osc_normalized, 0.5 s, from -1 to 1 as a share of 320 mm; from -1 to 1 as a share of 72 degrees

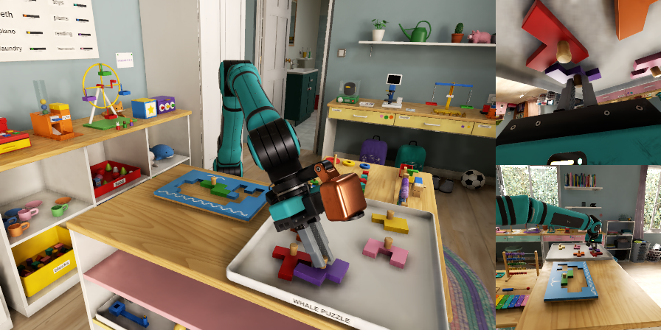R -505 829 42, -54 26 -80, -44 -90 0, 14. Base. Camera -542 1312 400, 33 -87 -37, -93 -37 2

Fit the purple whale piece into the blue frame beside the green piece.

[0.224, -0.131, 0.175, -0.001, -0.001, -0.258, 1.00, 0.000, 0.000, 0.000]
